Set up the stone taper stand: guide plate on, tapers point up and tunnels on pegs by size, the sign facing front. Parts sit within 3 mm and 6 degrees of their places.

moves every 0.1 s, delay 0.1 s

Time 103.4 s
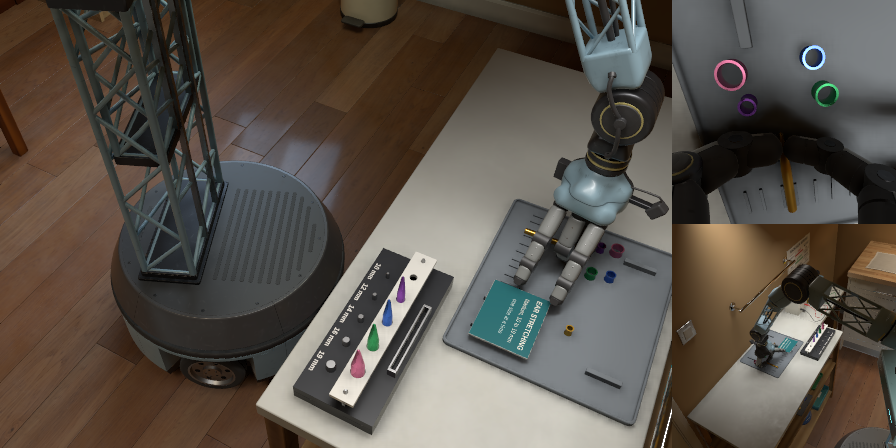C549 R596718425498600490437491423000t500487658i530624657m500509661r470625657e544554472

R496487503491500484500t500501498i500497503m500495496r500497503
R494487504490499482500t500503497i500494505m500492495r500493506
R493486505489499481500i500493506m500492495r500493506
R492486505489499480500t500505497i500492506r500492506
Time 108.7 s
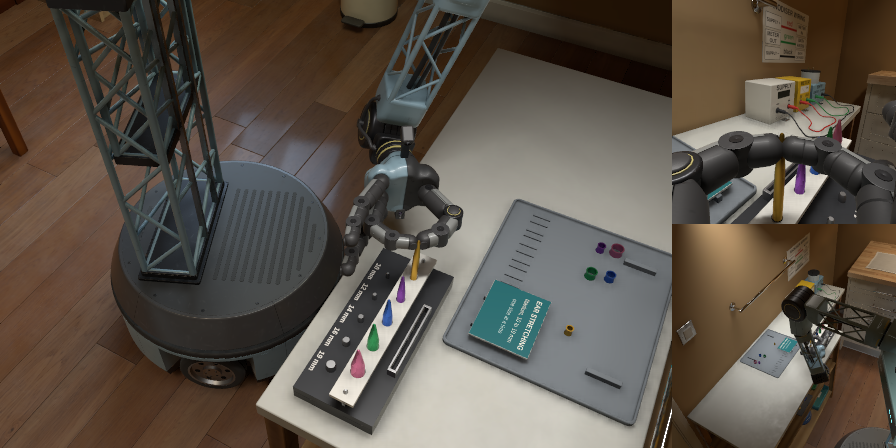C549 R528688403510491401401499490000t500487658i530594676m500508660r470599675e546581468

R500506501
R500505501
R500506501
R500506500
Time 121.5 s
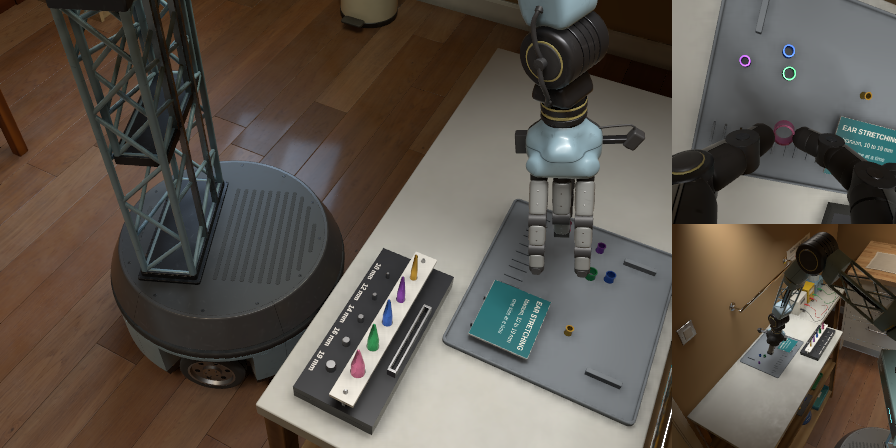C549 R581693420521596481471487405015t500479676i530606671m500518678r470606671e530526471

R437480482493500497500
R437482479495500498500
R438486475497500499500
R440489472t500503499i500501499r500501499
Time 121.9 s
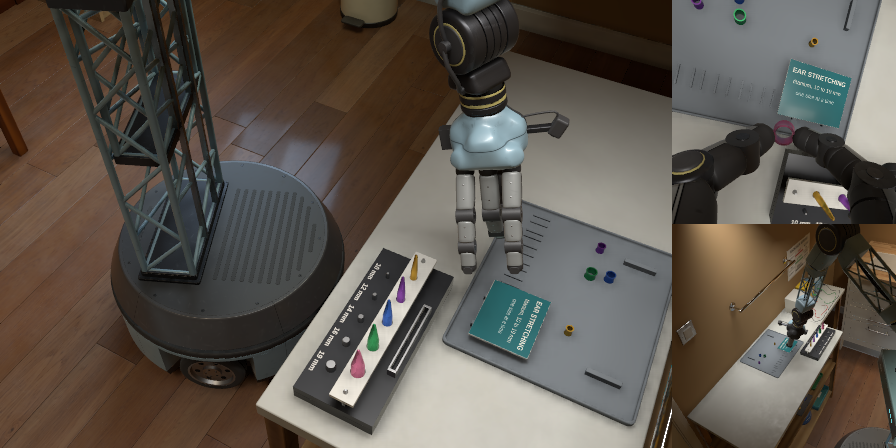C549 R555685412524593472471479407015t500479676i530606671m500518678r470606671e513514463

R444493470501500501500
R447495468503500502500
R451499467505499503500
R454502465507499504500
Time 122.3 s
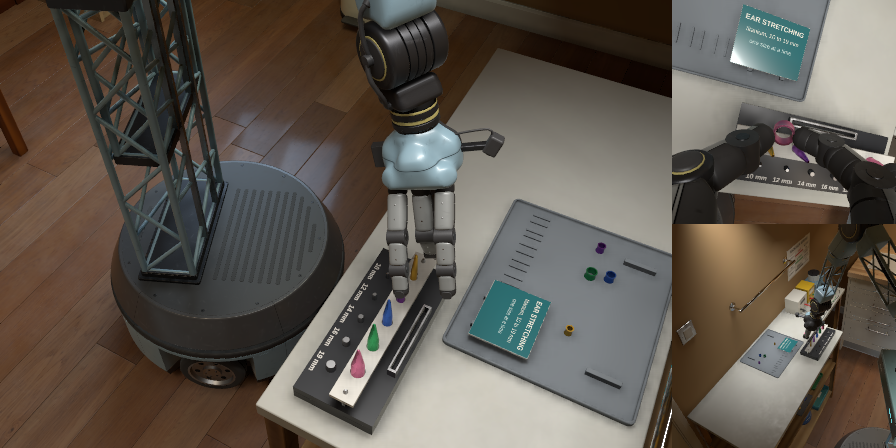C549 R532682399523594474471481406015t500479676i530607670m500518678r470606670e492510451

R455504462508499505500
R454505459510499506500
R453507458510500506500e457520472
R456509459510500505500e462523474
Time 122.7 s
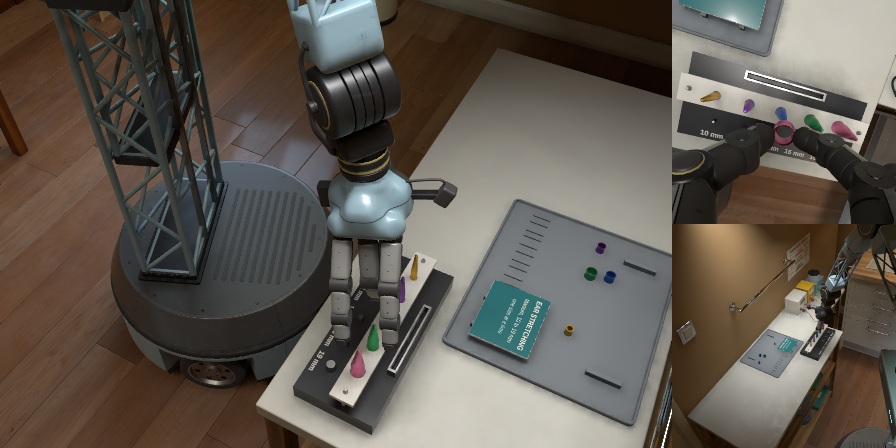C549 R512684383516598486474490404015t500479676i530607670m500518678r470606670e473513439

R463512465508499505500e472526477
R473519474506499504500e485527481
R482527483504500503500
R490531491
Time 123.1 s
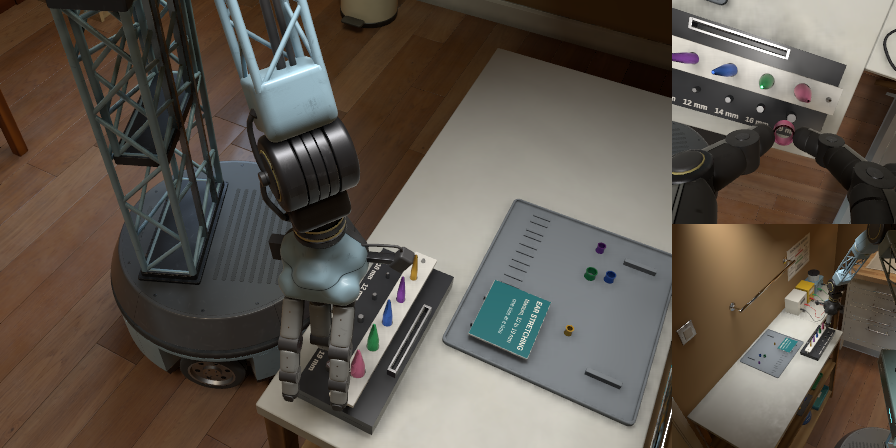C549 R498691370510600497475500403015t500479676i530607670m500518678r470607670e461524429

R496528496
R499521500
R500512500
R500506501
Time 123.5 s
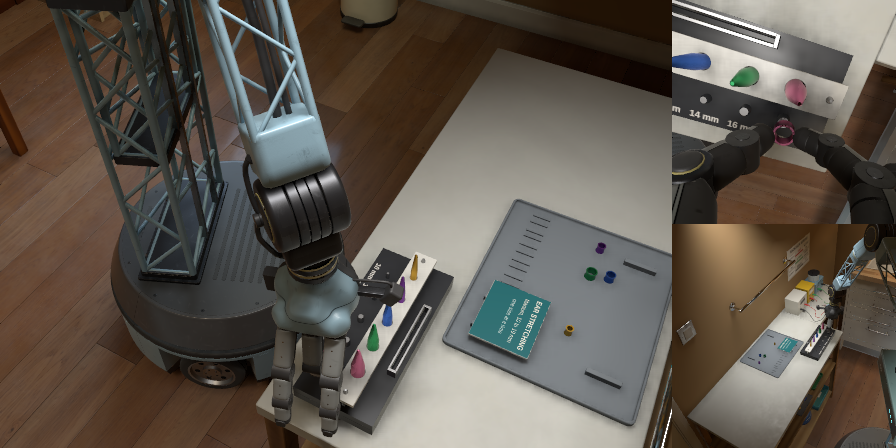C549 R496702369509600498475500403015t500479676i530607670m500518678r470607670e461534424

hold
hold
R500499500
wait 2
R500502500
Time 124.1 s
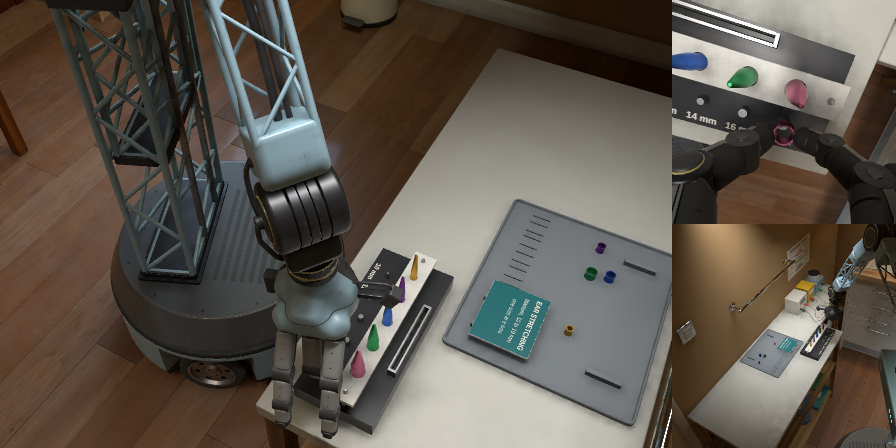C549 R496702368509600498474500403015t500479676i530607670m500518678r470607670e462535424

R500504500501500500500
R500505501501500499500
R499505501
R499506501
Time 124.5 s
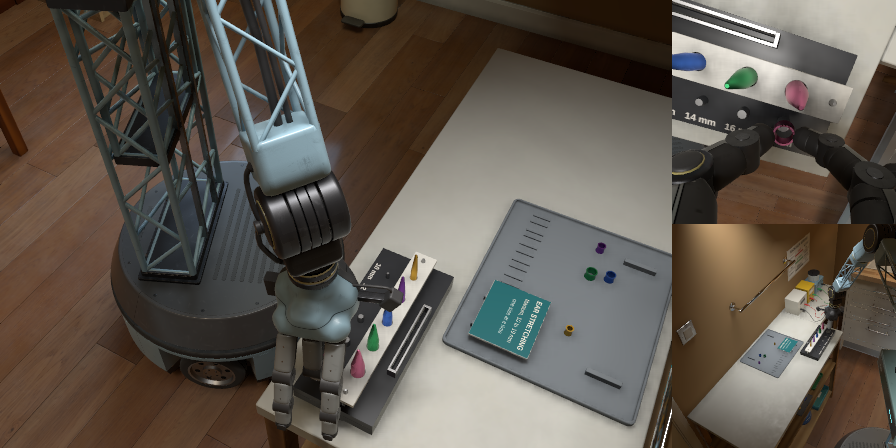C549 R496704369509600498475501403015t500479676i530607670m500518678r470607670e461536423

R500506500
R500506500
R500505500
R500505500500500499500
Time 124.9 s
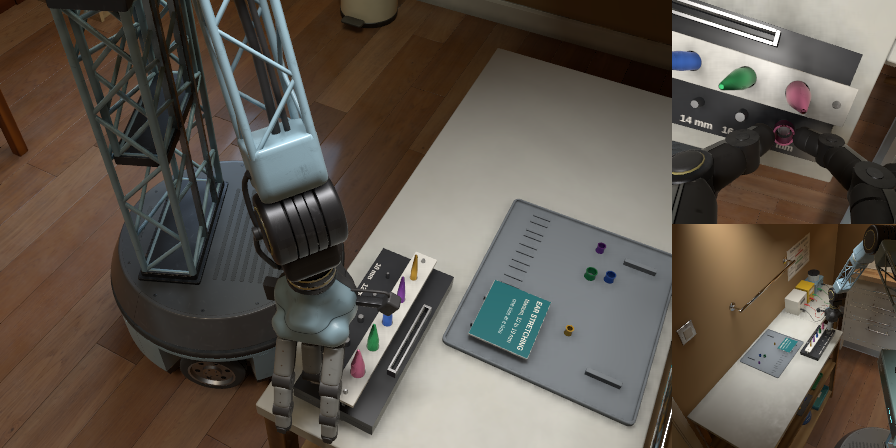C549 R496706369509600499474501403015t500479676i530607670m500518678r470607670e461538422

R500505500
R499505500
R500505500
hold
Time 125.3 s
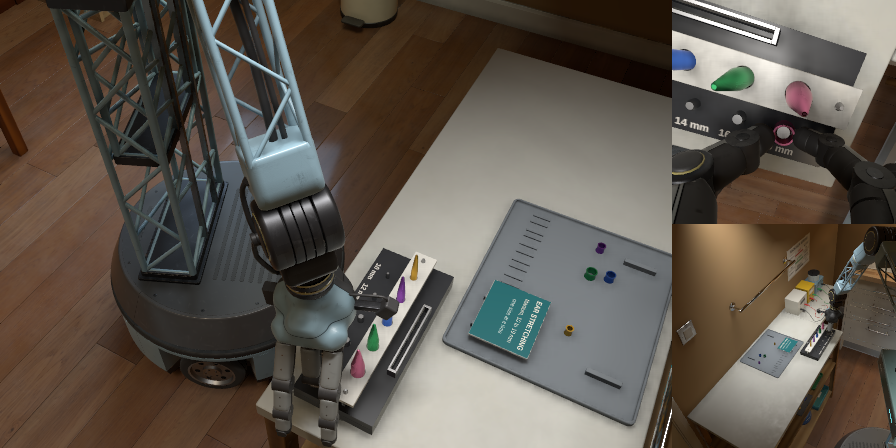C549 R496708369510599499475501403015t500479676i530607670m500518678r470607670e460540421

R500502501
R500500500
hold
R500500500
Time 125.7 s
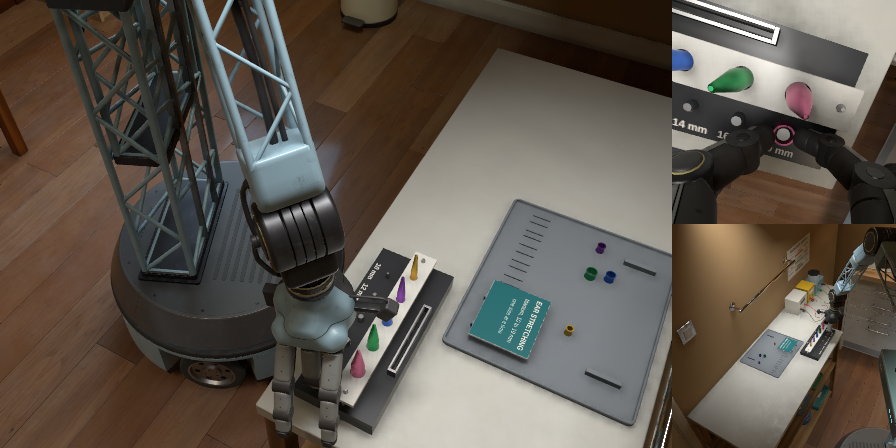C549 R496709369510599499475501403015t500479676i530607670m500518677r470607670e460541421

Rt500504499i500499501m500495499r500499501
hold
hold
Rt500502499m500497499
R500499501t500501500i500500499m500499500r500500499
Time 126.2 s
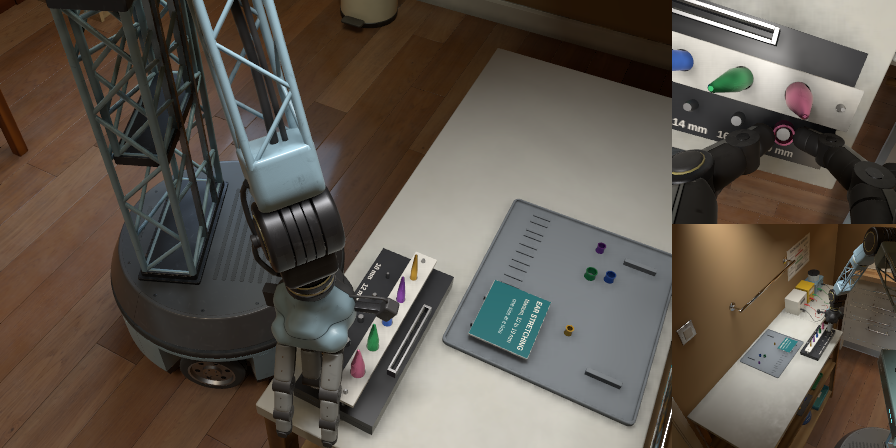C549 R496709369510599499475501403015t500479676i530606671m500518678r470606671e460540421

Rt500499500i500501499m500501500r500501499
R500498500
R500494500t500499500m500501500
R500488500t500498500m500501500
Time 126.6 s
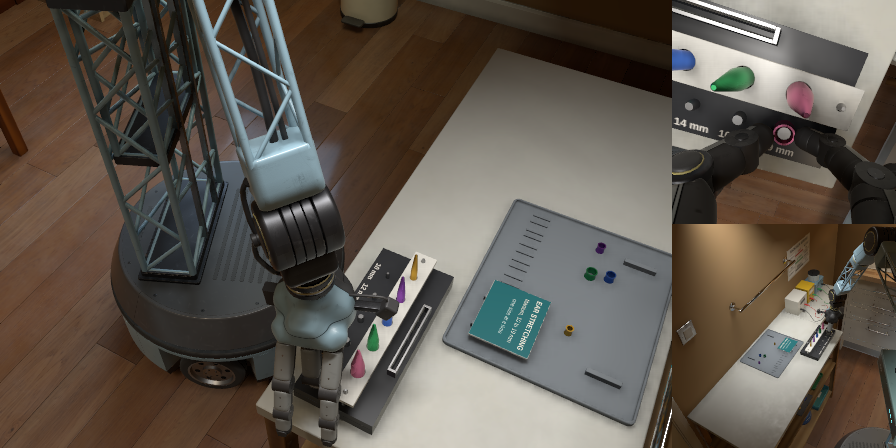C549 R496708369510599499475501403018t500478676i530607670m500520678r470606670e460540421

R500482500t500496500m500504500
R500477500i500506497r500506497
R501471501i500511493r500511493
R504466503i500513491r500512491
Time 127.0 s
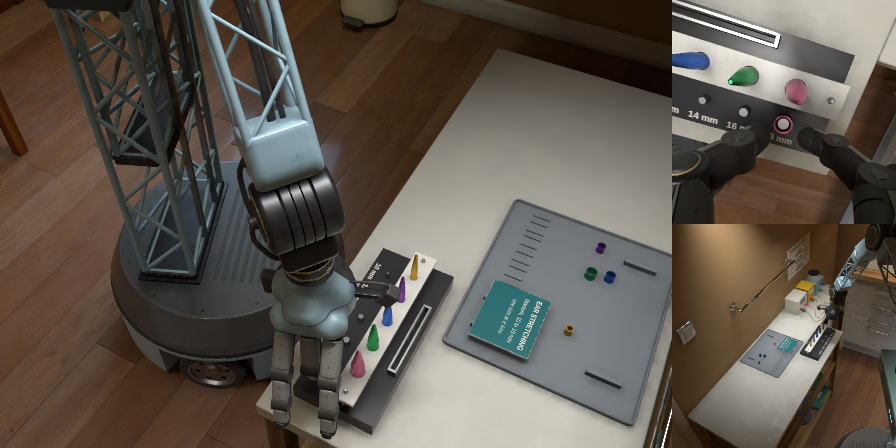C549 R496701369510599498474501403024t500475676i530611668m500523678r470610668e460535423

R511467505498500499500i500510492r500511492
R520473510496500498500i500507494r500508494
R532482516493500497500i500504496r500505496
R542487521491501496500
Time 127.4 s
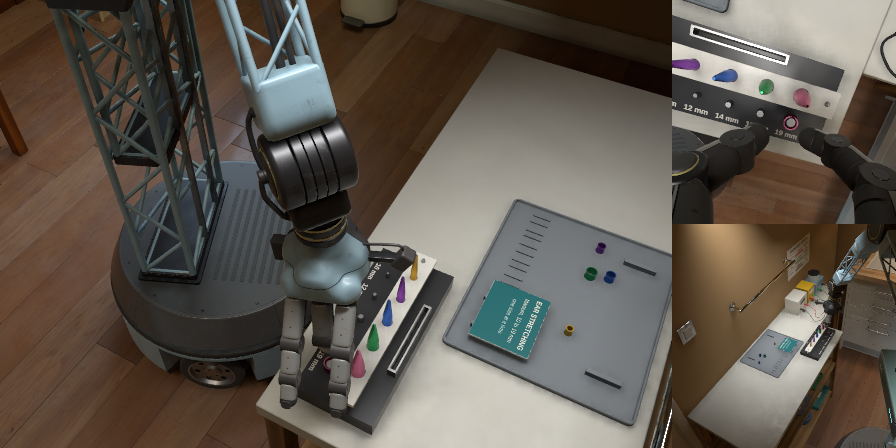C549 R502688372512599494474498403026t500474676i530622659m500524678r470623658e461524429

R550489526489501495500i500502498
R555488528488501495500r500503497
R555491528490501495500
R552494526492501496500
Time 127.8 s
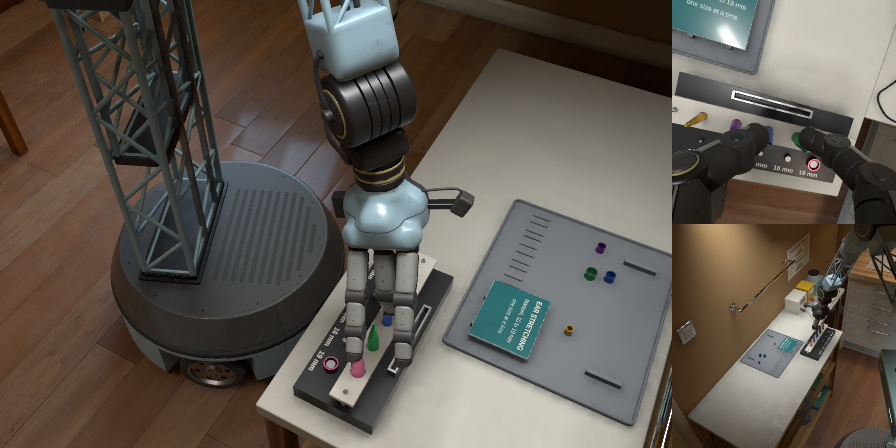C549 R523683382519596479472484405026t500474676i530624657m500524678r470622660e476515439

R548498524494500497500
R550501524496500499500r500504496
R552505525
R556510526500501502500
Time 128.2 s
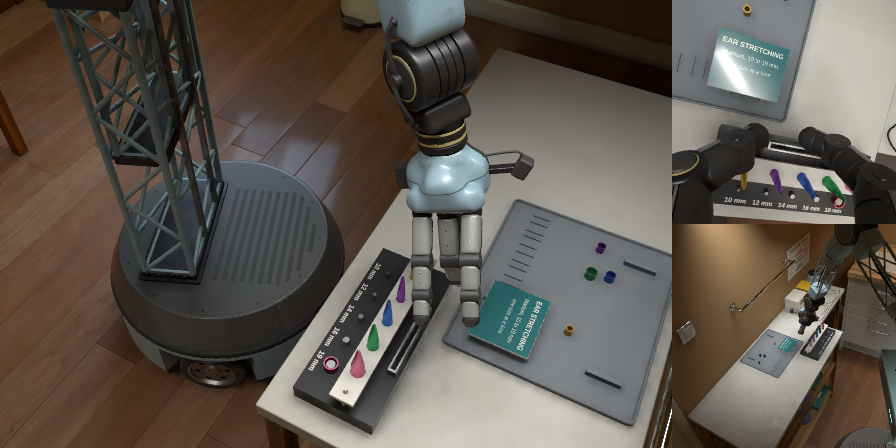C549 R544683392522593472471479407026t500474676i530624657m500524678r470622659e495513449

R558515527503501503500r500504496
R560520527506500505500e549526523
R558524526509500506500e542532516
R556526524510500507500
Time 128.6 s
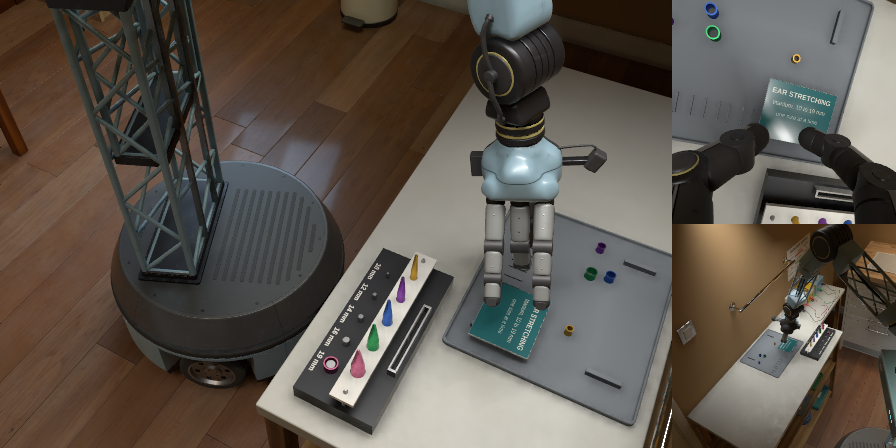C549 R568689403517596477471483406026t500474676i530624657m500524678r470622659e517521461

R555526524511500507500
R550524521510500506500
R542523515508500505500
R532522506506500505500
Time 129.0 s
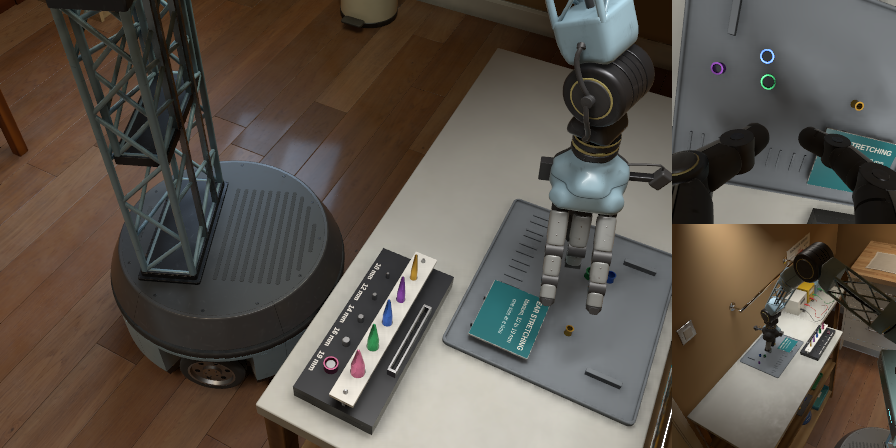C549 R590700412508599492472494404026t500474676i530624657m500524678r470622659e532537465

R524522499505500505500
R515517496504500503500
R508511496502500502500
R503504498
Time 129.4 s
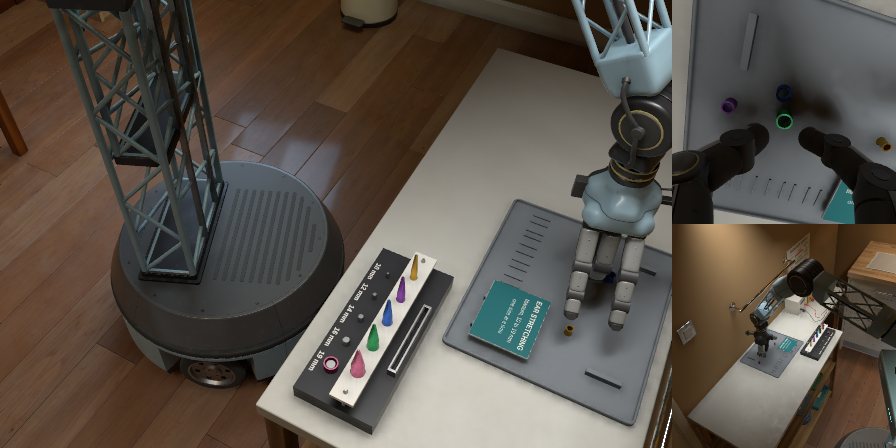C549 R599708413501600499472499404026t500474676i530624657m500524678r470622659e539553465

hold
hold
hold
hold
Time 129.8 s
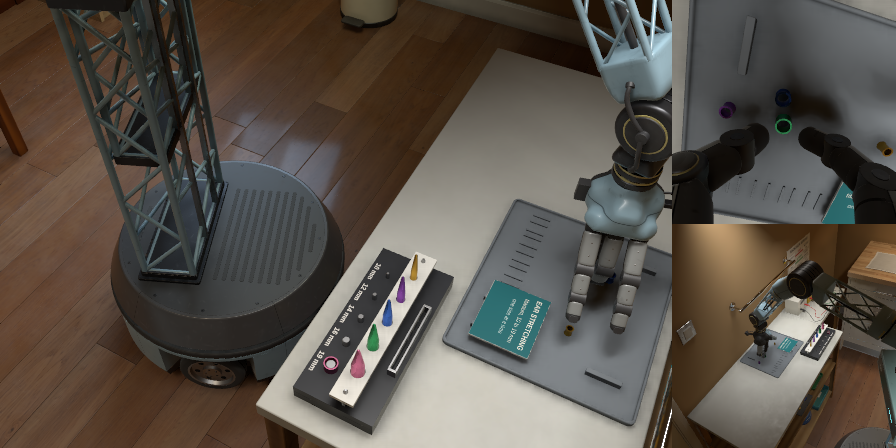C549 R599709412501600499472499404026t500474676i530624657m500524678r470622659e540555465

R500501500
R500503500
R500505500
R500506500501500500500
R500506499
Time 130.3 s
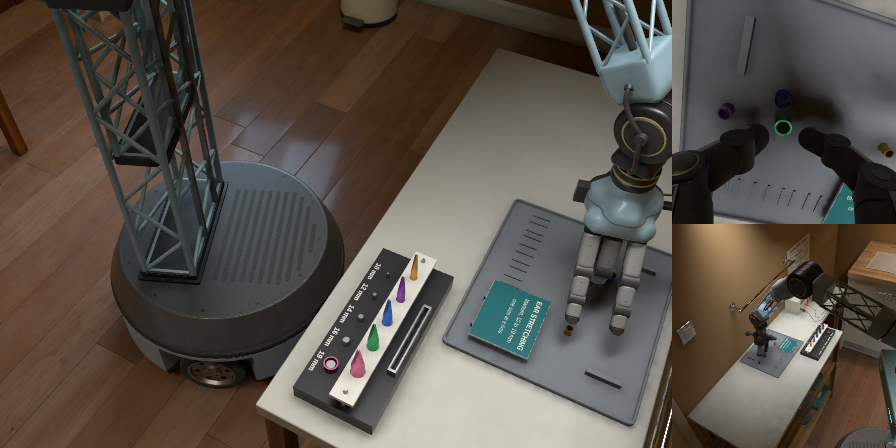C549 R599710412501600499472499404026t500474676i530624657m500524678r470622659e540556465

R500506499
R500505501
R500506501
R500506500
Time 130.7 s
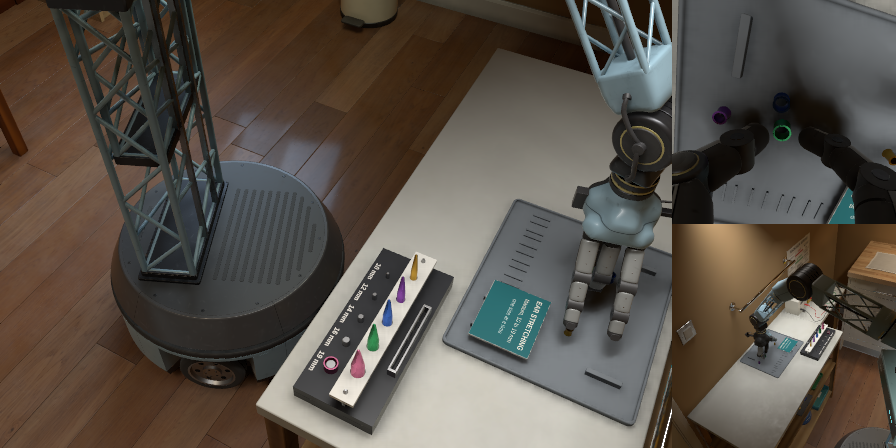C549 R599713412501600500472500404026t500474676i530624657m500524678r470622659e540558464

R500506500
R500505500
R500500500
Rt500499500
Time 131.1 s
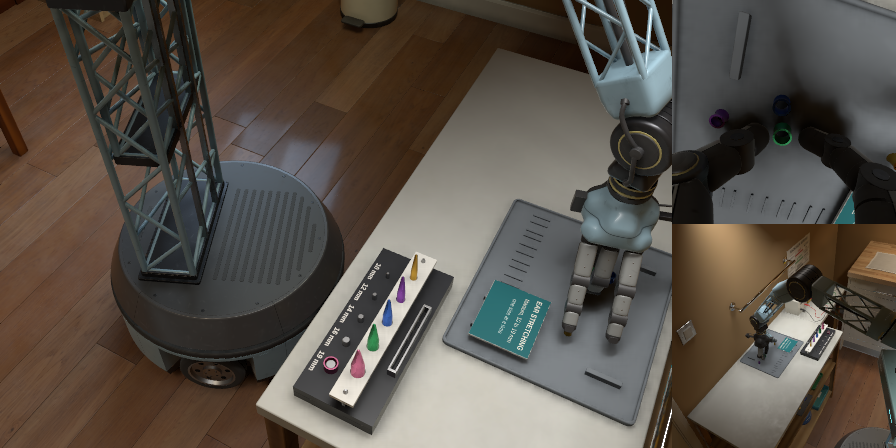C549 R599714412501600500472500404026t500474676i530624657m500524678r470622659e540560464

Rm500501500
hold
hold
hold
R500500501500498500500t500501500m500499500r500503497
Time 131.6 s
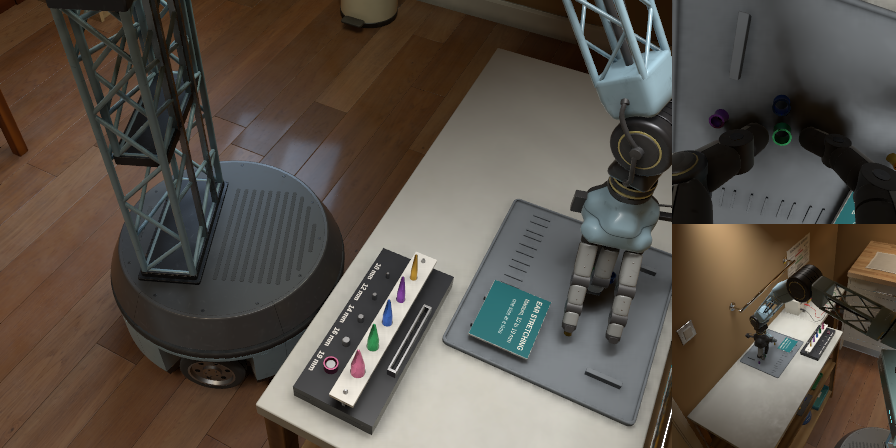C549 R599714412501600500472500404027t500474676i530624657m500524678r470622659e540560464

Rt500505500m500495500
hold
R500500500500502500500t500505500
R500500500500503500500t500501500m500499500
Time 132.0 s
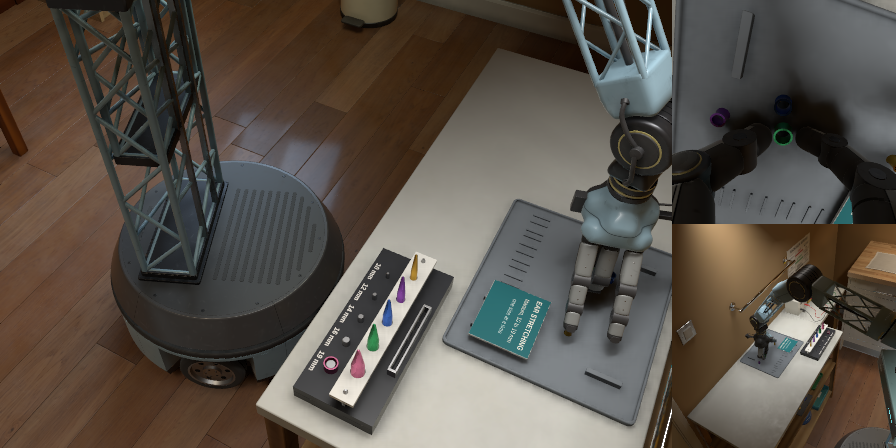C549 R599714412501600500474500403019t500477676i530624657m500520678r470621660e540560464

R500500500500503500500t500503499i500497503m500495498r500501499
R500500500500500500500t500503499i500494505m500494498r500498502
R500499500500498500500i500493506r500496503
Ri500492506r500496503
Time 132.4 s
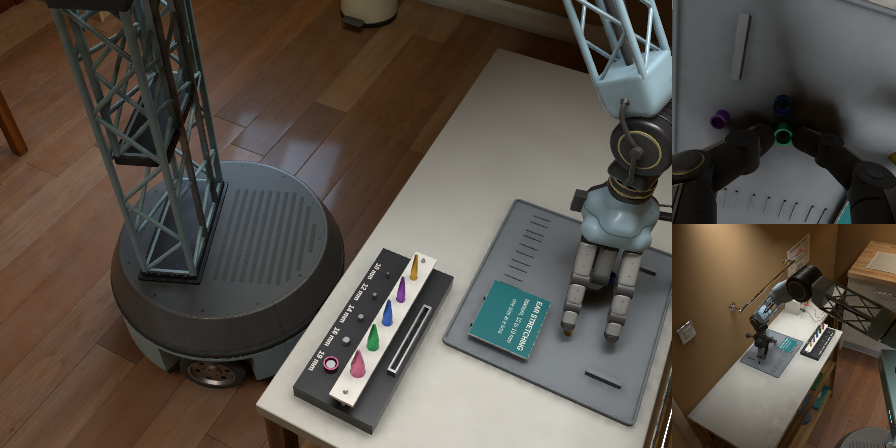C549 R600714412501600500472500404014t500479675i530621660m500517677r470619662e540560464

R500498500t500503499i500492506r500496503
R500497500i500492506r500495504
R500495500i500492505r500495504
R499492500i500493505r500497502
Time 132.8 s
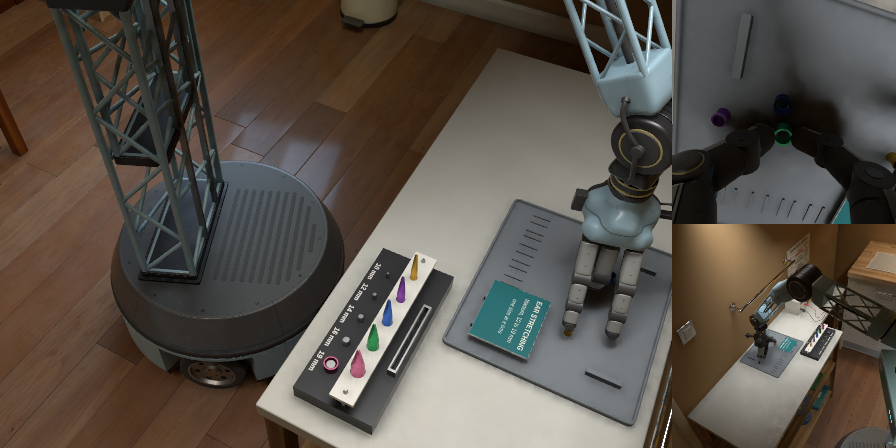C549 R600713412501600500473500404013t500480675i530612667m500517677r470614666e540559464

R499490500i500495503r500501499
R500489500
R500490500r500504497
R500493500
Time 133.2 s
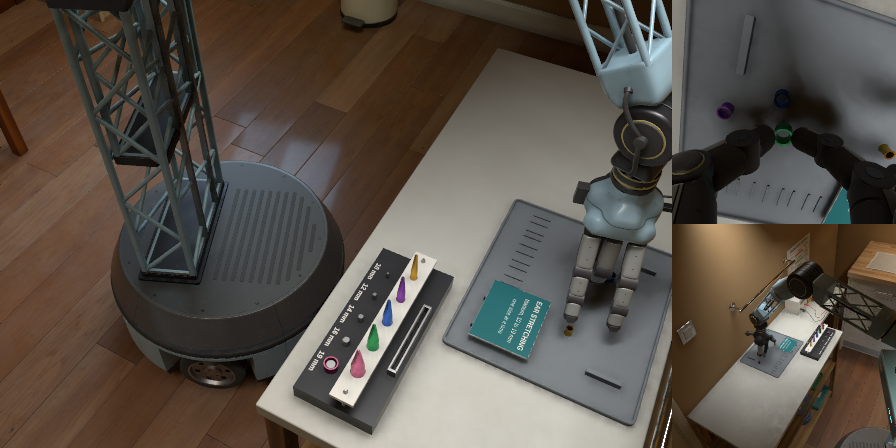C549 R599709412501600500473500404013t500480675i530606671m500517677r470610669e539556464

hold
hold
hold
R497496502499500499500
R492491505498500498500
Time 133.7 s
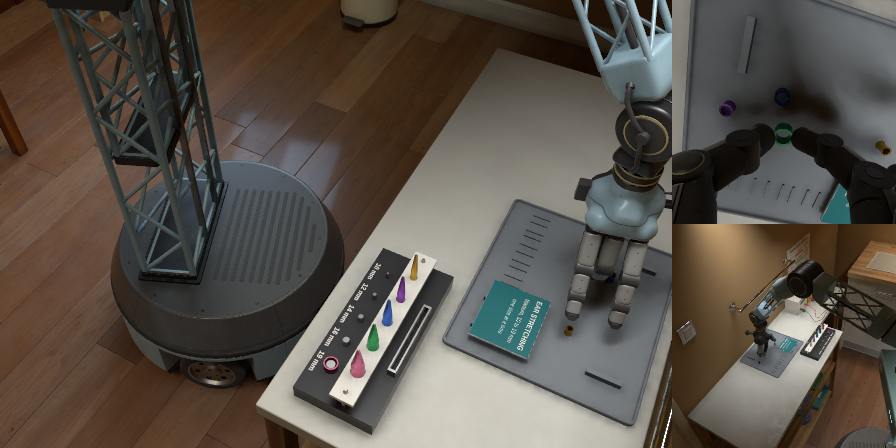C549 R599708412501600500473500404013t500480675i530605671m500517677r470610669e539555465

R484484508496501496500
R475480509495501495500
R463480508494503495500
R453481507494505495500
